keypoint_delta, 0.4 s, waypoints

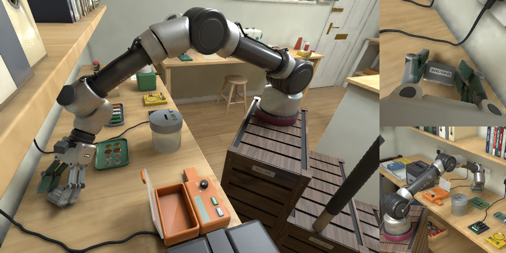R -339 447 319, -30 69 -66, -91 -1 41, 69. Camera 480, 2 56 83, 100 -4 0

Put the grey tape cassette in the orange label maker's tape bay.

R614425425454494501479495527
